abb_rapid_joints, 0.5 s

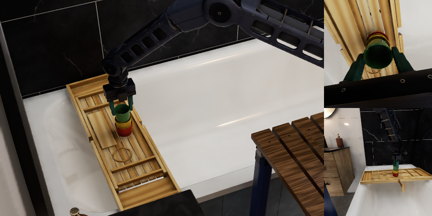R joints -49 66 -3 68 3 46 46, 745 585 690, 0 -1 -100, 0 -100 1, 58. Camera -748 927 2047, 71 -24 -67, -35 -94 -4
MoveAbsJ [-49.2,65.9,-2.6,68.5,2.7,45.9,46.2], vmax, fine, tool0;
g_MoveTo 58.1;

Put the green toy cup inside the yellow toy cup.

MoveAbsJ [-49.2,67.1,-2.5,67.9,2.7,45.4,46.2], vmax, fine, tool0;
g_MoveTo 55.1;
